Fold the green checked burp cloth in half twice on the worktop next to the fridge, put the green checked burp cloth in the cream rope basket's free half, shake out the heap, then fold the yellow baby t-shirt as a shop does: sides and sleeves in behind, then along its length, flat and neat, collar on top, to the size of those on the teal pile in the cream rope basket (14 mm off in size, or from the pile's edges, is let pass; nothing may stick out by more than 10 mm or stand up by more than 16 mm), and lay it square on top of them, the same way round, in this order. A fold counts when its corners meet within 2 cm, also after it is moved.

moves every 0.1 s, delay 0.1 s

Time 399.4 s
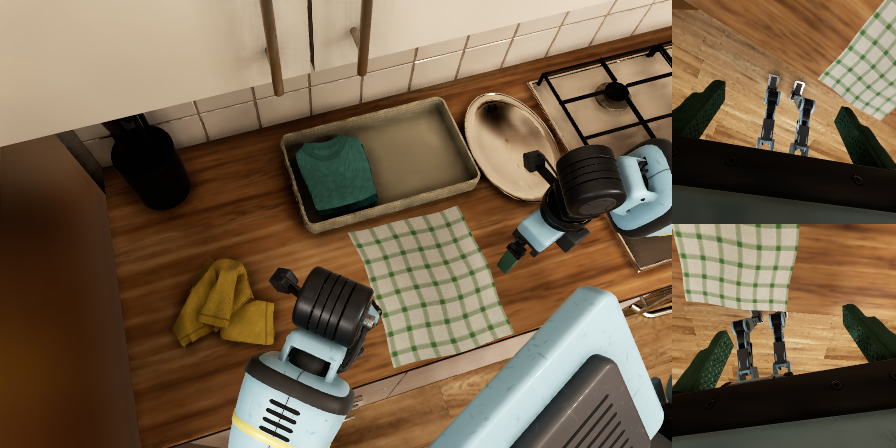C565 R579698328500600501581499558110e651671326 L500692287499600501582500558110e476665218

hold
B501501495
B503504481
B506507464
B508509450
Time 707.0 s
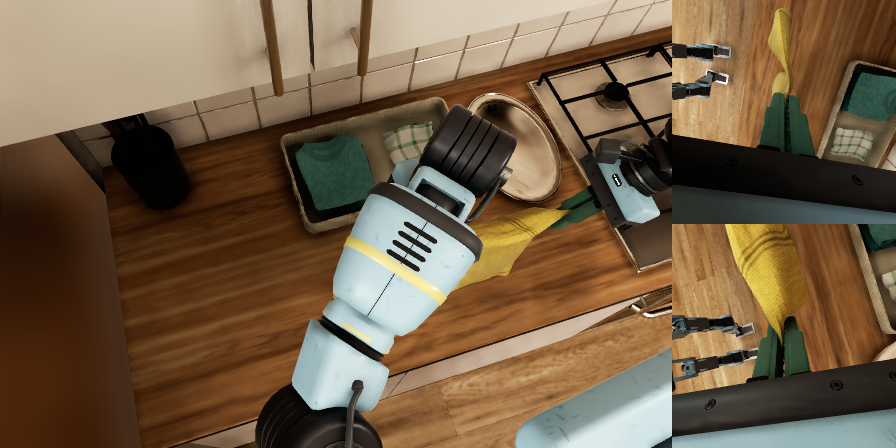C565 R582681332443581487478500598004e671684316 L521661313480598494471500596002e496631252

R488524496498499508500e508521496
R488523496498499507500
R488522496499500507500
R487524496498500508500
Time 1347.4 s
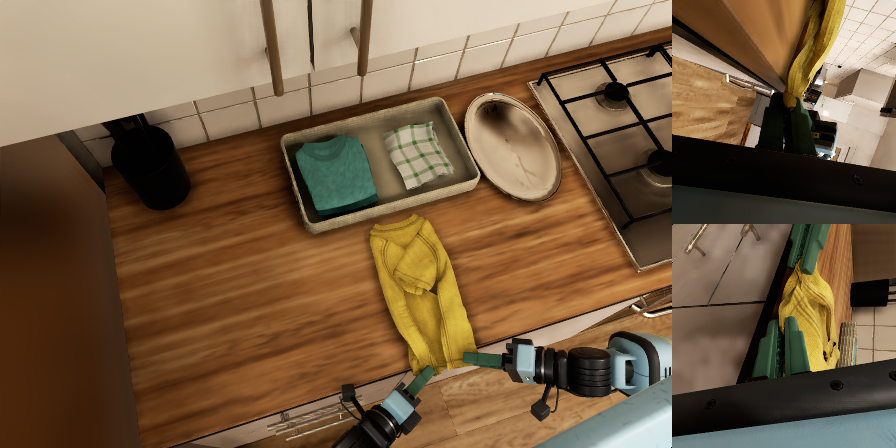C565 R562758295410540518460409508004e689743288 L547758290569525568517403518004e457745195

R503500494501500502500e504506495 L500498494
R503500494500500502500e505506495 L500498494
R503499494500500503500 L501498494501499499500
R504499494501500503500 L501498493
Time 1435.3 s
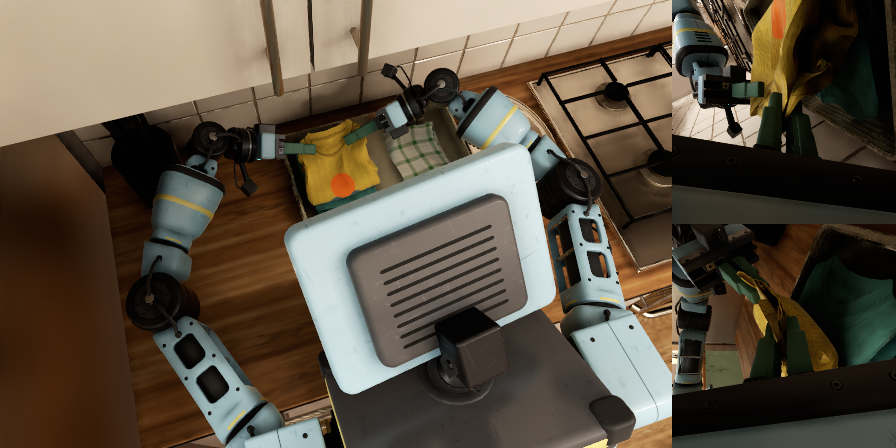C565 R505729401413539470512576564007e609717366 L490729397589540521454575547006e429714309

R502488495506497504500 L501488495507504500500
R503489494506496505500 L501489494507504499500
R503490494505496505500 L501490493507504499500
R502490494505497504500 L502490493506503500500
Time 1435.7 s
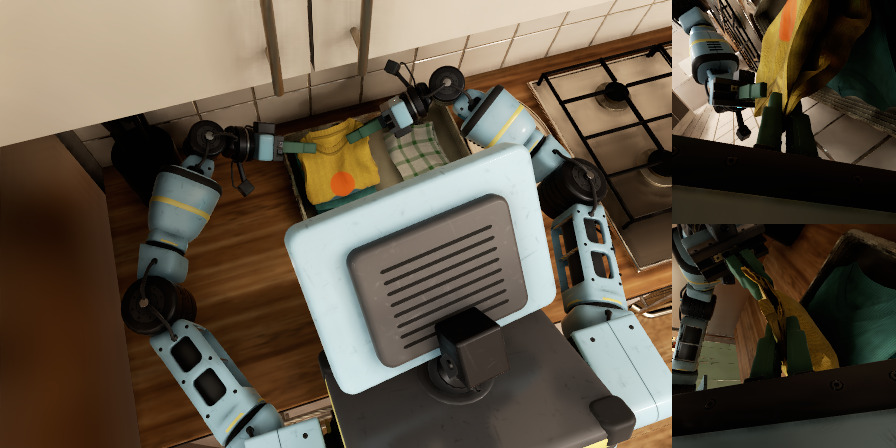C565 R506724399412536468504571571007e611717366 L490724395590538520458570557006e427714308

R502489493505497503500 L502490493506503501500
R503490492505497503500 L502490492506504501500
R503490492505497503500 L502490492505504501500
R503491492505497503500 L502490491505503501500e495493496
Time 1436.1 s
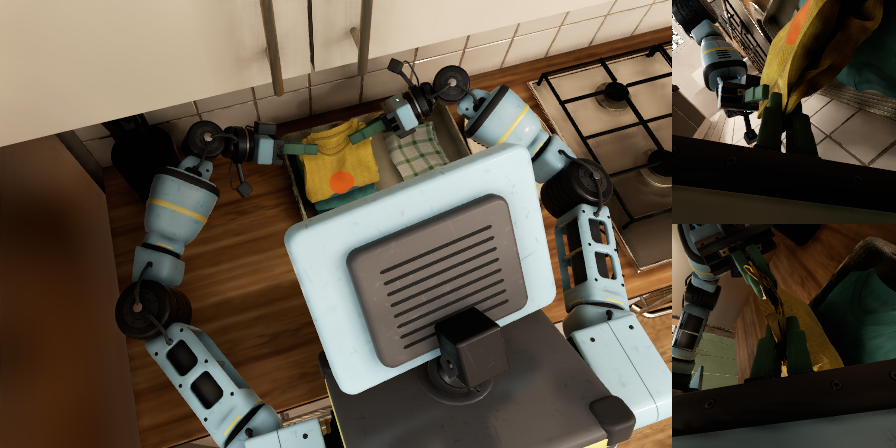C565 R507720396412534467496564577007e613717366 L491720391591537519461563567006e425713306

R503491491505497502500 L502491490505503500500
R503492490505497502500 L503493490506504500500
R503493490505496503500 L503494490506504501500
R503496490504497503500 L503495490505503501500
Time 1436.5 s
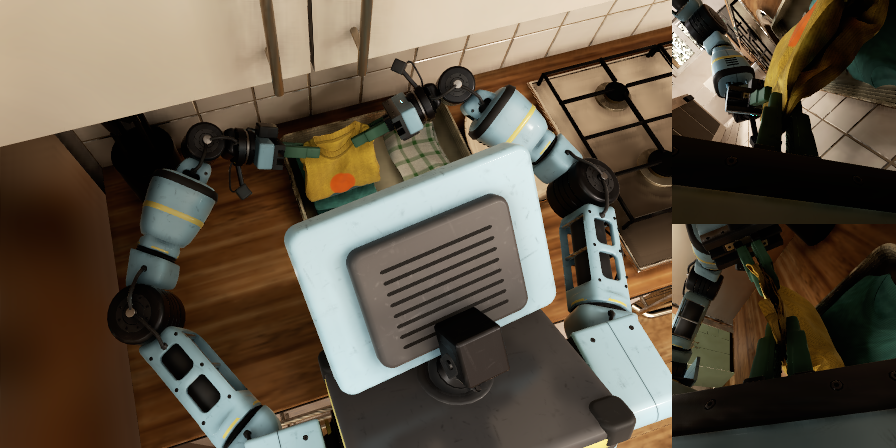C565 R508716391412534465490558581007e616716365 L492716387592536517464557574006e423712304

R503496490503498502500 L503496490503502501500
R504496489503498501500 L503497489503501501500
R504497489503499501500 L503497489503501501500
R503498490503499501500 L502498490502501501500
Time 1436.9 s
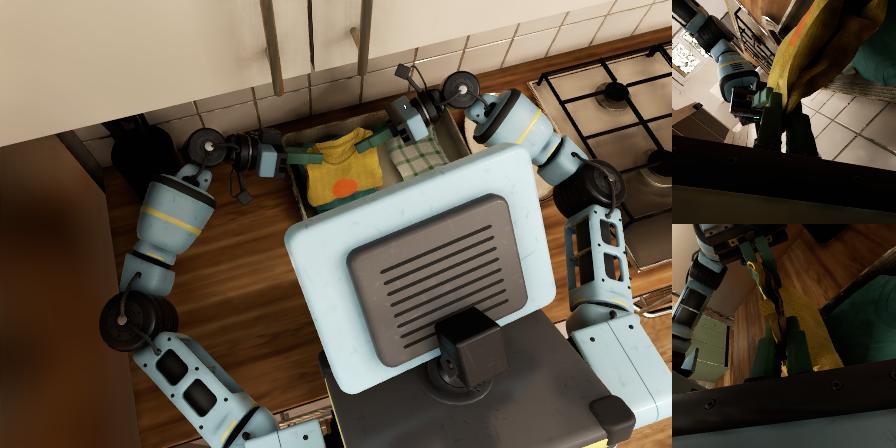C565 R510714387413533464486553583007e619717365 L494714382591537517465552578006e421711301

R503498491 L503498491502501501500
R502499494502499500500 L502499493
R501499495 L501499495501501500500
L501500497501501500500
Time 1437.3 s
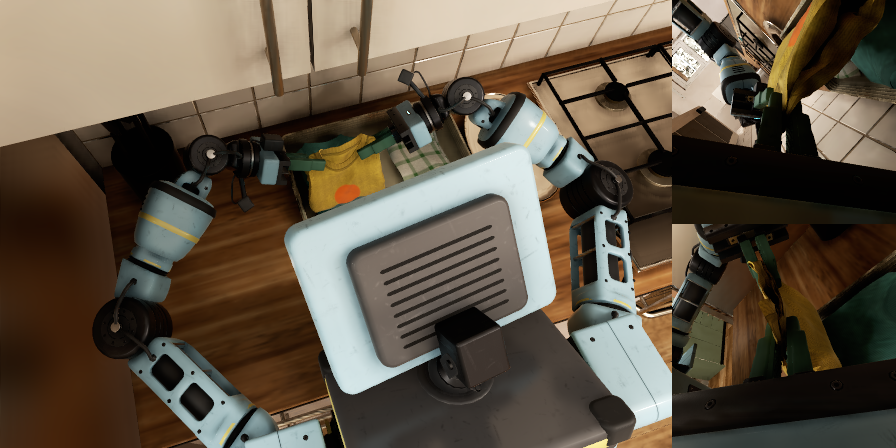C565 R511714384413534464485551585007e622716364 L495714379591537517465550579006e419711299

R501500499
L500500500
hold
R500500500501500501500
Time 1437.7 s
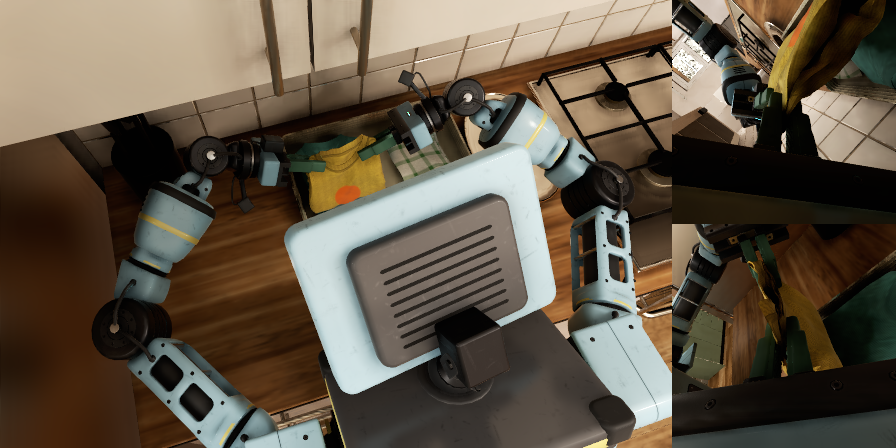C565 R511714383413534464485551585007e623716364 L495714378591537517465550579006e418711298

hold
hold
hold
hold
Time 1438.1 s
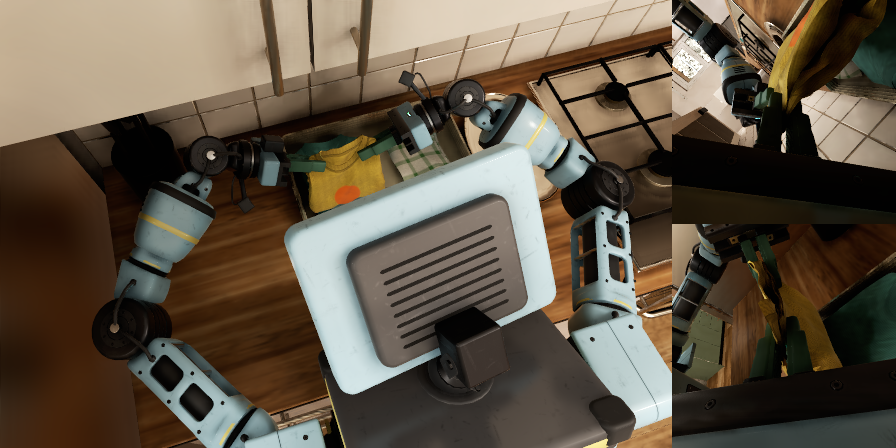C565 R511714383413533465485550585007e623717364 L495714378591537517465550579006e418711298

hold
R500503501500500500500 L500503500500501500500
R501506501499501500500 L500506501500502500500
R501509501498502500500 L500509503499503499500
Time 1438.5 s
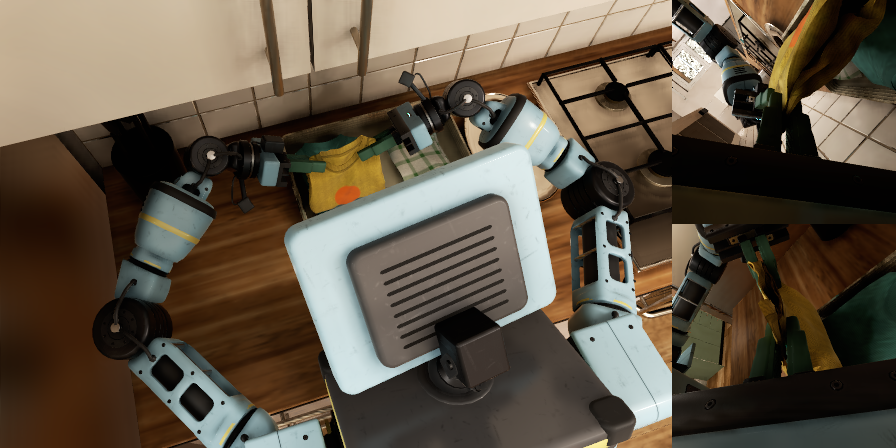C565 R511714383413533465485550585007e623717364 L495714378591537516466550580006e419712298

R501509502498502500500 L500509504498503499500
R500508504498503499500 L499508506497501499500
R499507507497504499500 L498506508496499500500
R498505510496504499500 L497506510496498500500
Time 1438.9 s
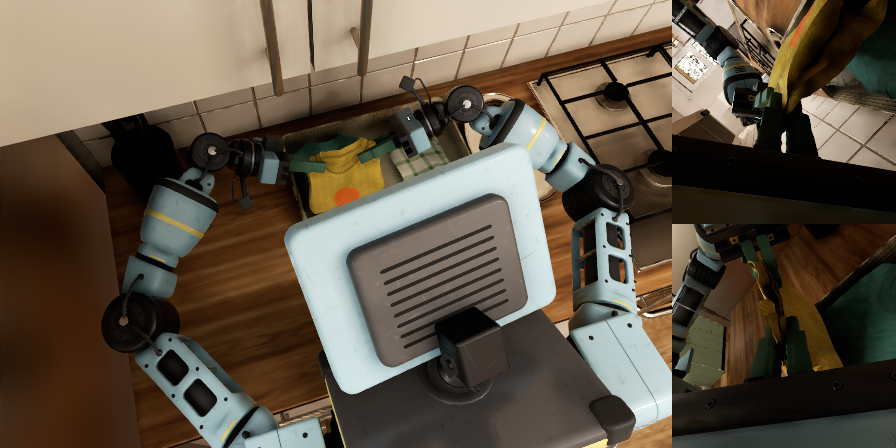C565 R511718384411533467489553584007e624719364 L495718380592536512469553578006e421714301

R497505512496503498500 L497505511497497499500
R497505512496503498500 L497505511496497499500
R497505510496503498500 L496505511495497499500
R497506510496503498500 L497506511495497500500
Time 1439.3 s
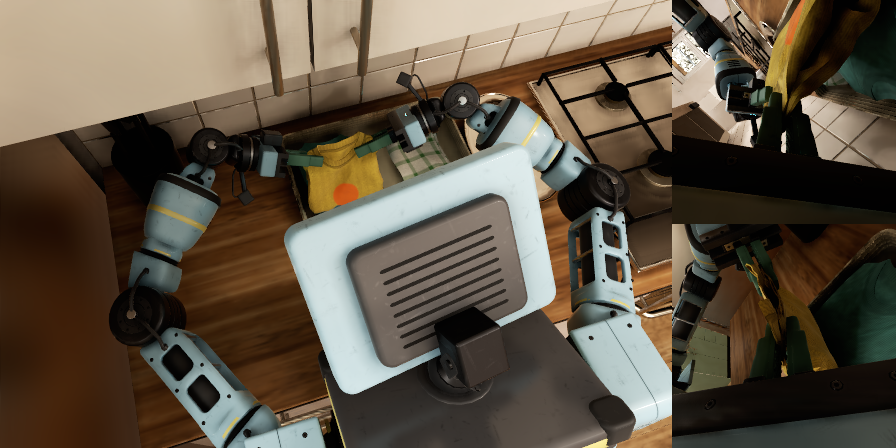C565 R509720389411533470495559580007e622719364 L494720385592536514466559574006e423714304

R497506510495503497500 L497507510495497500500
R498506510495503497500 L497506510495497500500
R498506510495503497500 L497506510494497500500
R498507510495503497500 L497507509494497500500
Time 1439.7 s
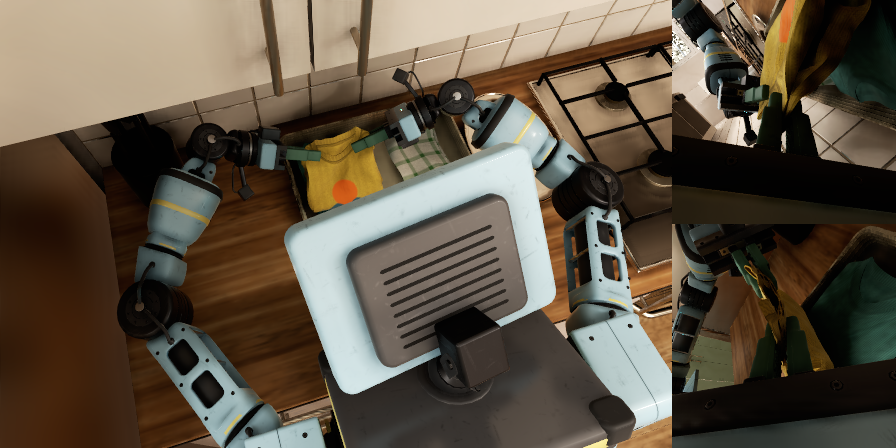C565 R508723394411535471501565576007e619719365 L492723390592537515463564567006e426714306

R498507510495503498500 L497507509494497500500
R497508509494503497500 L497508509493497500500
R498508509493503496500 L497508509493496500500
R498508509493504496500 L497508508493496500500
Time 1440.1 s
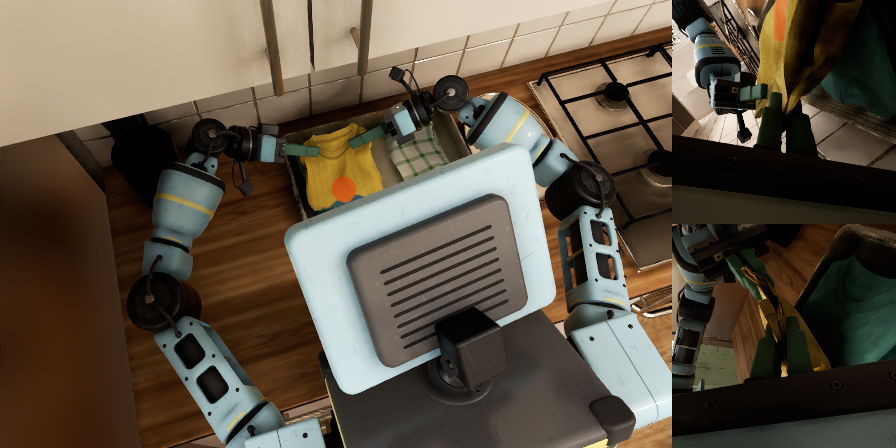C565 R507726398411536471507571570007e616719365 L491726394591539515460571558006e429714309

R498509508494504496500 L497509508492496500500
R498509508494504495500 L497509508492496500500
R498509508493504495500 L497509508492496500500
R498509508492504495500e492494501 L497509507492496500500
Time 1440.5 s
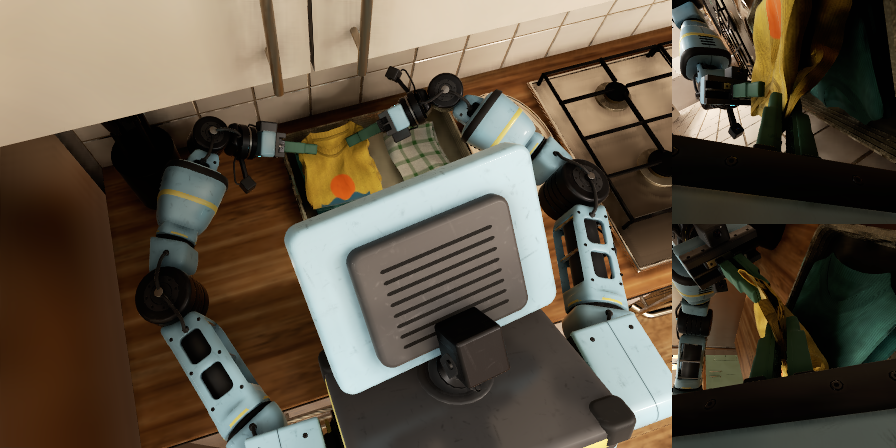C565 R506730401412539473515577562007e612718366 L490730397590540516457577547006e432715312

R499509508492503495500e493488500 L497509507491496501500
R499509507493503495500e492484501 L498509506491496501500
R499509507493503495500e490484501 L498509506491497501500
R499508506493503495500e489486501 L497508505492497501500
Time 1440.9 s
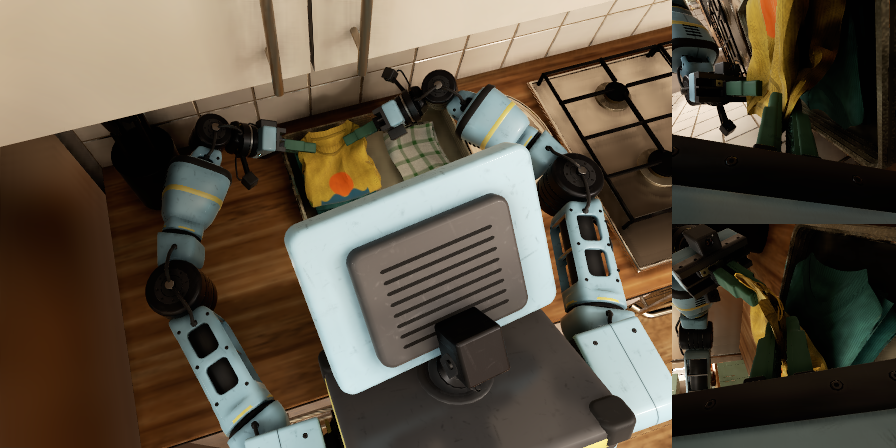C565 R505734404414543472524582552007e608714366 L489734400589543516454582535006e435714314

R499506505494503495500e491488500 L498507504493497501500
R500504504496502497500e493491500 L498505503494498501500
R501503503497502498500e495494501 L499503502496499501500
L499502501498499501500
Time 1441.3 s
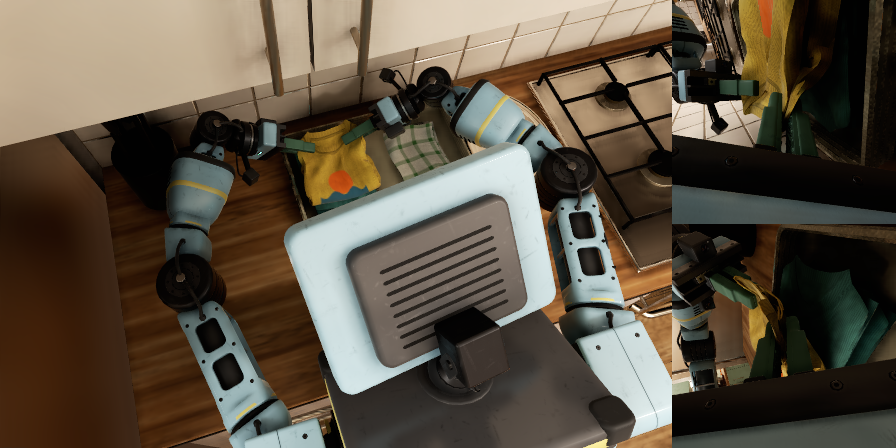C565 R504737406416545471529584545007e604709366 L489737402588545514452584526006e439714317

hold
hold
hold
R501502501499500499500 L499501501498499500500
R501504502497501498500 L499502502496499500500
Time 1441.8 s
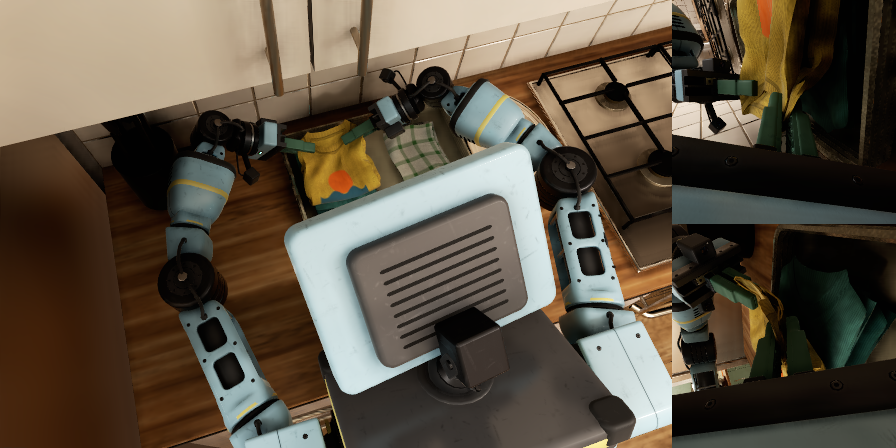C565 R504737406416545471531585544007e604708366 L489738402588546514452584524006e440714317

R500506502495501497500e492496499 L499504502495499499500
R501506503494501497500e488495500 L498506502494498499500
R500506503493501497500e487495498 L498507502493498499500
R500507503493501497500e486497498 L498507502493499499500
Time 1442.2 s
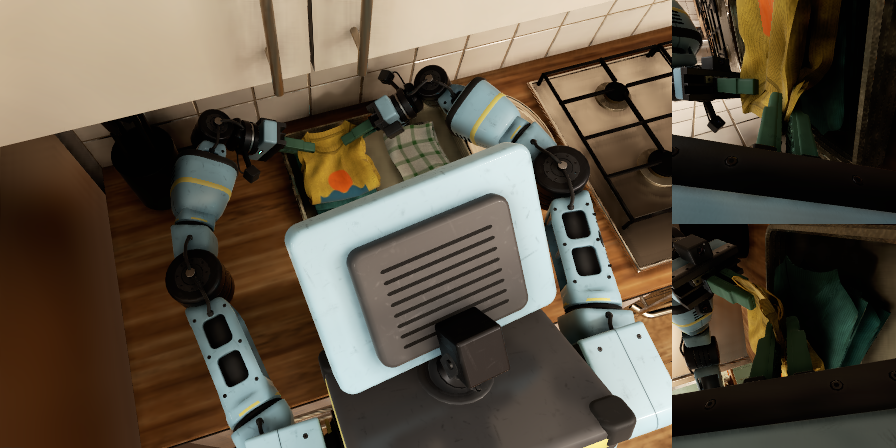C565 R504739407417546469534586538007e600707366 L489739403588546512452586517006e443715319

R500507503494501497500e487498498 L498507503493499500500
R500507503495502498500e489498499 L499507503494498500500
R501505502495502498500e491500499 L499505502495498500500
R500504501496501498500e490501498 L499504501495499500500e521499509
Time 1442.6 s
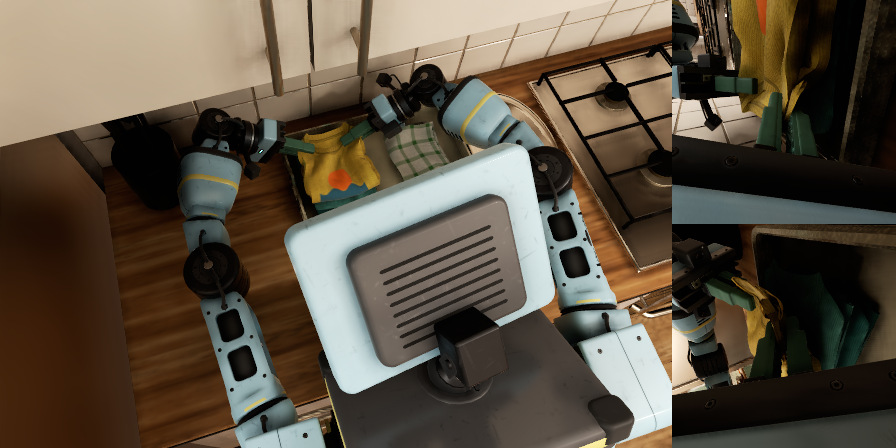C565 R504743408418546466538588529007e594706365 L488742404588546509453588508006e450716323

R501506501496500498500e490502498 L499506501496499500500
L499504500497500500500e522501508
R500500501499501499500 L498500500e519497505
Le508498502
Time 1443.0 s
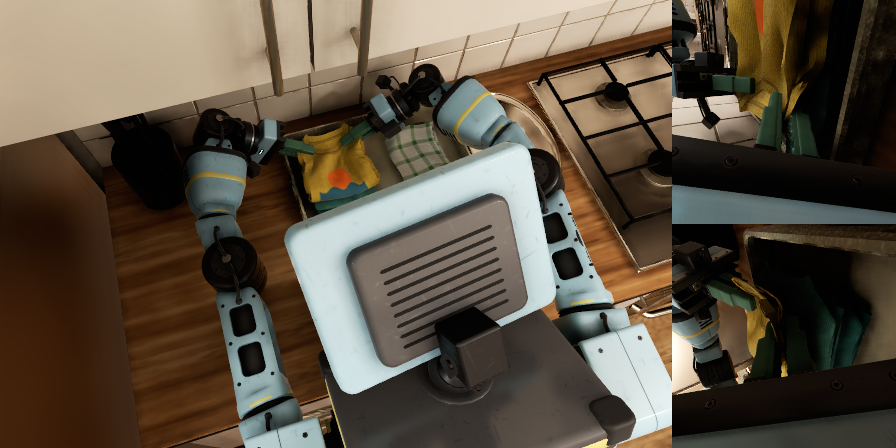C565 R503744409419546464540588525007e590707365 L488744405588546508454589502006e459716326

hold
L499501500499499500500
hold
hold
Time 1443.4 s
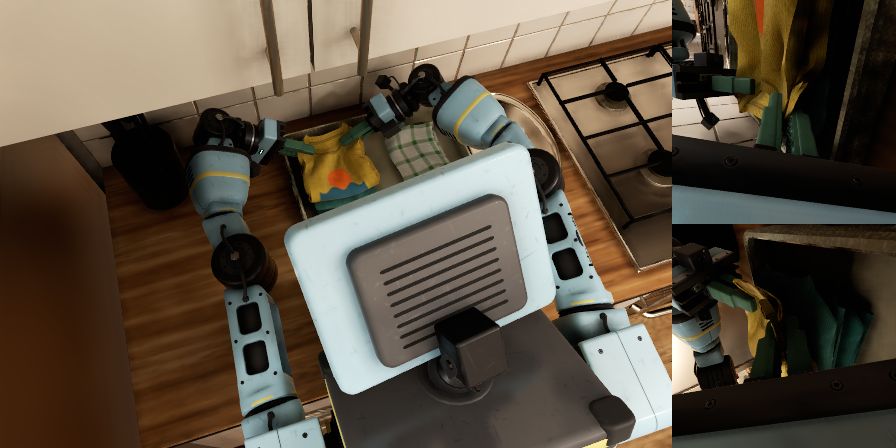C565 R503744409419547464540588524007e590706365 L488744405588546507454589502006e461715327

hold
R501501500
hold
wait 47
L499499501e489500496
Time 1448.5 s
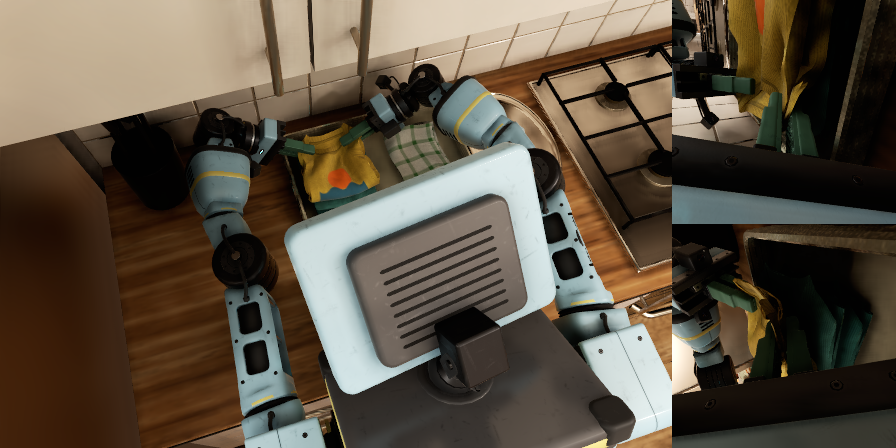C565 R503744409419547464540588524007e590706365 L488744405588546507454589502006e461715327

R501500500499501500503 L499499500500499500504e476503492
R500499499 L499499499e474504489
R499498499499501501510 L500497499500498499506e478504491
R499498499500502501500 L501497500500498499500
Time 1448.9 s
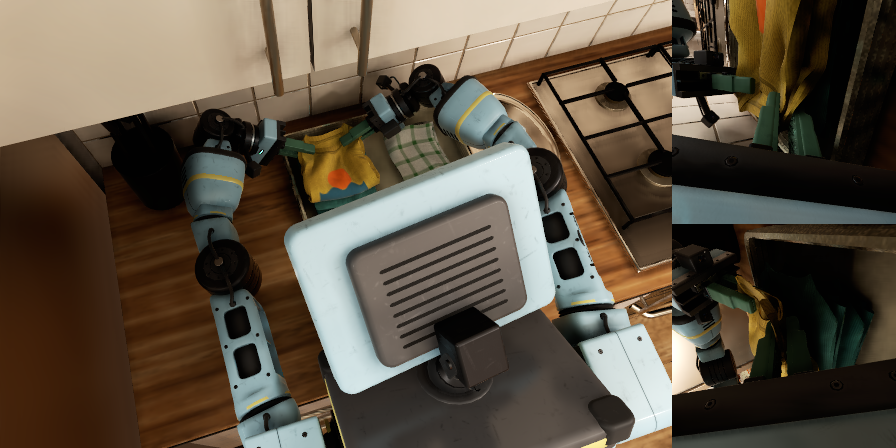C565 R503744409419546464540589523007e591706365 L488744405588546509454589501015e454716324

R499498499500502501515 L501498500500498499505
R500499498 L502498499
R499499498499501500500 L502498499500499500503
hold
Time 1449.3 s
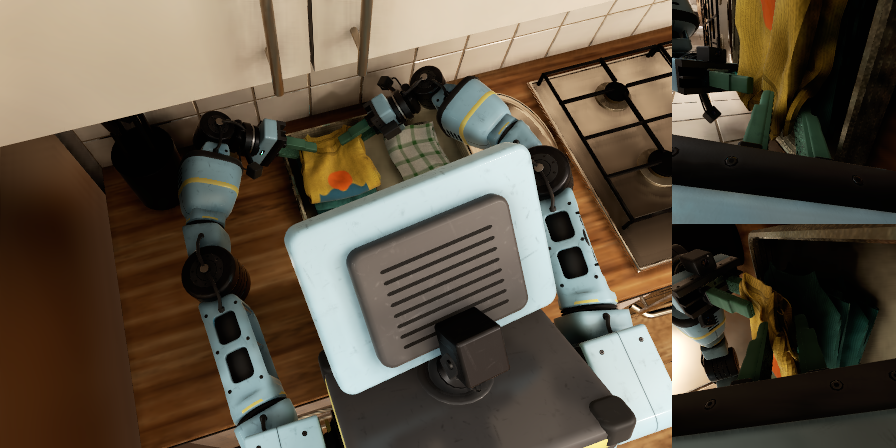C565 R503743408417545466539589522022e593705365 L489743404589545511455589500024e449717322

Re500497499 L500499500500499500500
hold
R500500500500500500503 L500500500
R501500501500501500500 L499501500500498500500
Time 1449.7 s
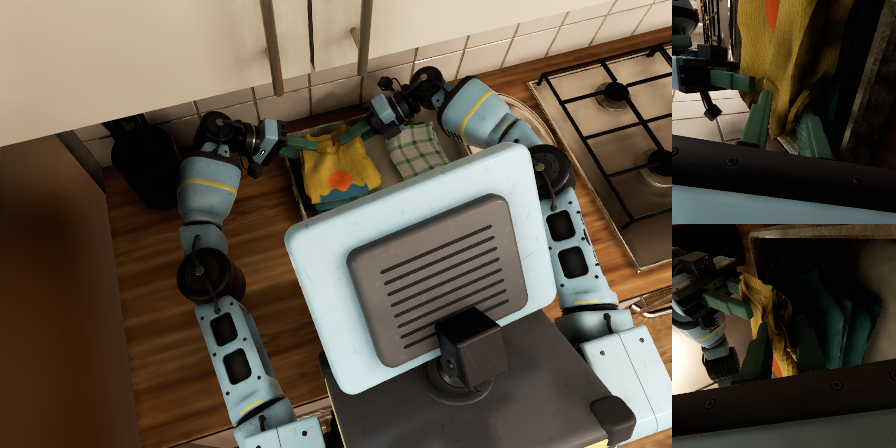C565 R503743408417545466540589521022e594704365 L489742404588545512455589499024e447717321

R502500501500503501500 L498500500500496499500
R504500502500504501500 L496500499500495499500
R505500502500504501500 L496499499501494500503
R505499502500504500500 L495499500501493500500
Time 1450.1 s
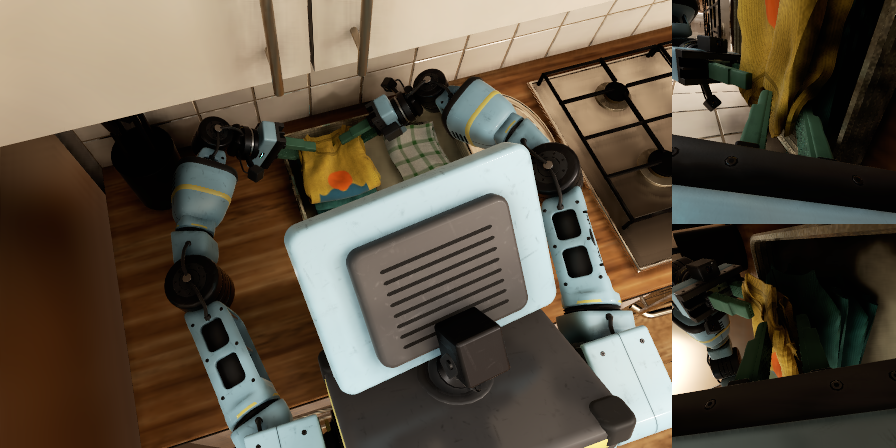C565 R504742409415544470539590520025e597703365 L488742404588544517455589497025e442719318

R504499502500504500503e509493500 L495499499500492500500
R505499502500505501500e511492500 L495499499500492500500
R505500502500505501500e511493500 L494499499500493500500
R506500503500504500500 L495499500500493500500
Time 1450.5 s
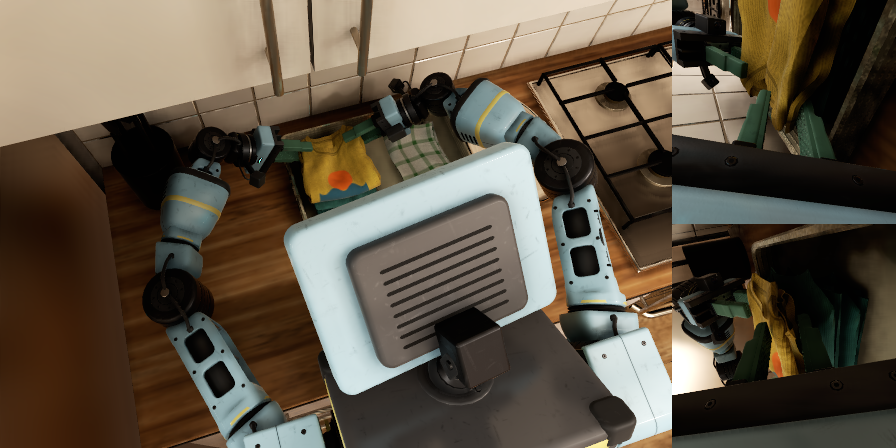C565 R506742409413543476540590517028e602700365 L486741404585544528456590492027e433719312

R505502502499504499500 L495502500499493501503
R505499503500504499500 L494497500499493502500
R506499503500504500503 L494500499499493502500
R505498503500504500500 L494500499500493501500
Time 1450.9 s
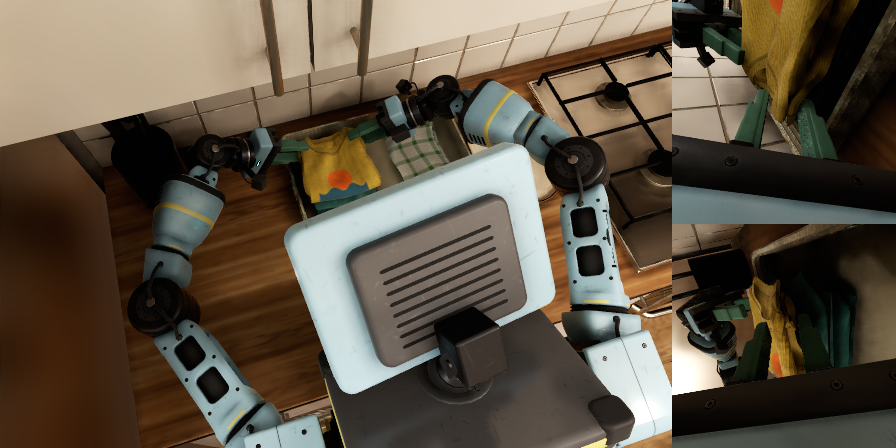C565 R508742411412543482541590514028e606698365 L483742404581546536456589486030e428719308

R505500502500504499500e506491498 L495499499500494501500e493499494
R505499502500504499500e505490498 L495499499499494502500e492492493
R506499503500504499500e506492498 L494499500499493502500
R506500502500504499500e507494498 L493500499498493502500
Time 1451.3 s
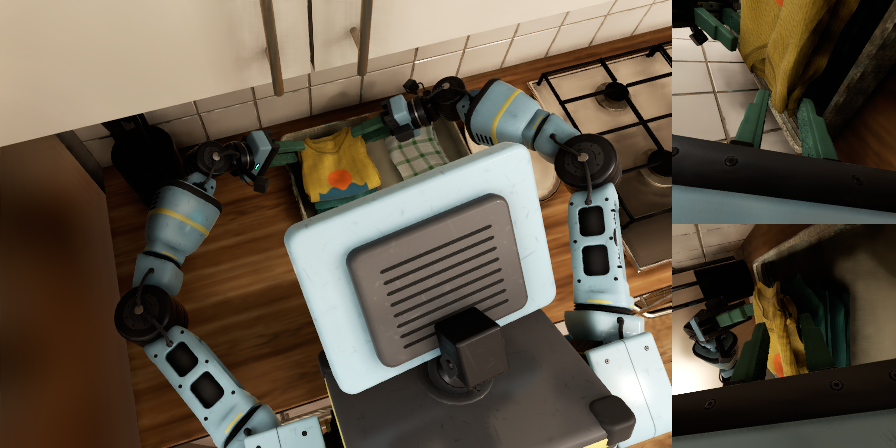C565 R511742412411544487543590511031e609694364 L481742403576548544455587481030e424717304

R506498503501504500500e507493498 L494497499499494502500
R505501502500503500500 L495501499498495502500
R504497502500503500500 L495497500499495502500
R503499501500503499500 L496500499499496502500
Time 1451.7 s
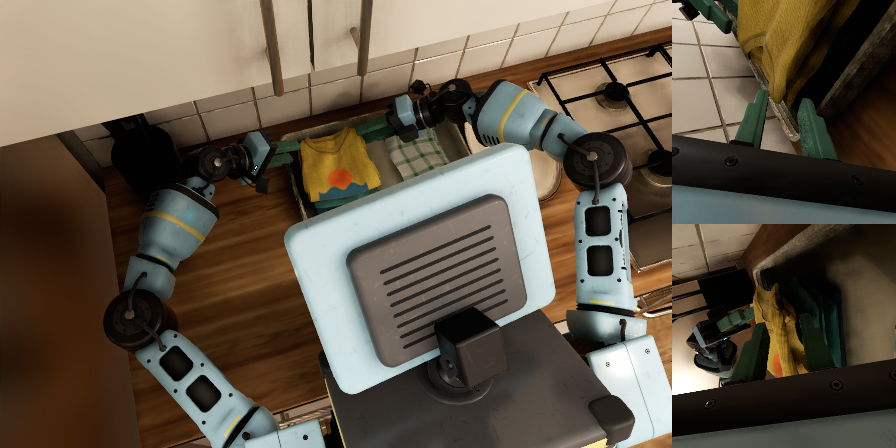C565 R513741413411544492543590509031e612692364 L479741403571551549455586476030e421713301

R503499501 L497500500499497501500
L499500500
hold
hold
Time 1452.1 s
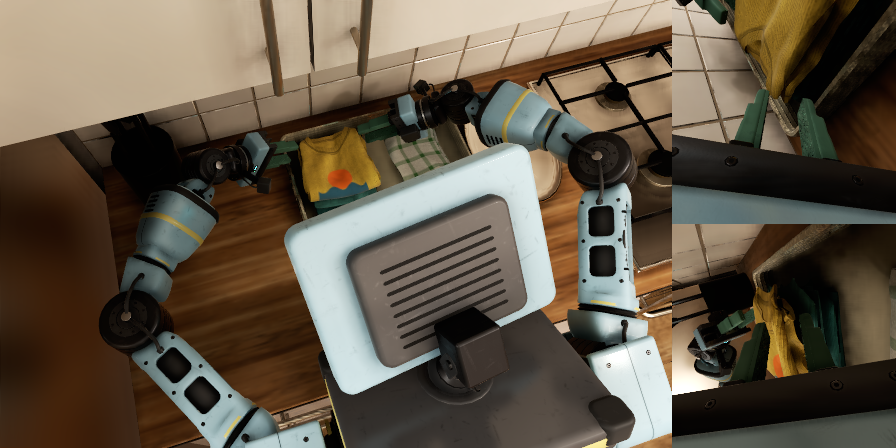C565 R514741413411545494544589508031e613691363 L477741403568553551455585472030e420712300

hold
R502499500 L499499499
R505498501 L498498499500500501500
R508497502500500501500 L497497499
R509497502 L497497498
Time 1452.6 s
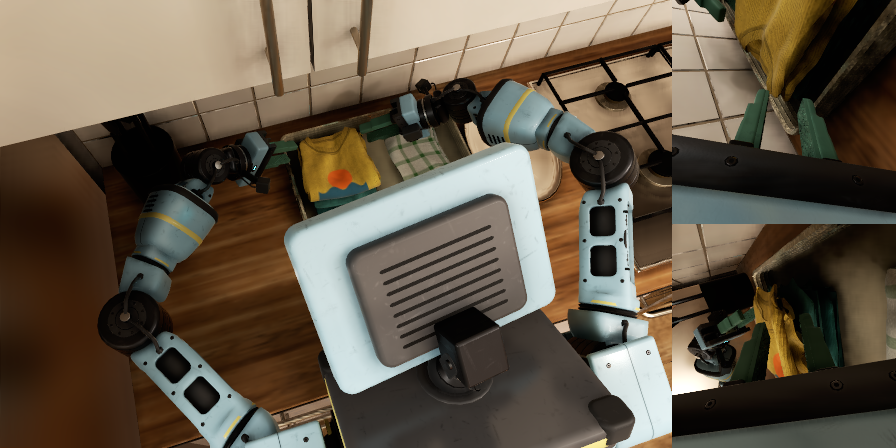C565 R515740413411545494544589508031e614691363 L477740403568553551454585472030e420711300

R510497501 L496496498
R510496501500500501500 L496496498
R509496502 L497496498501500500500
R507497502 L498497498
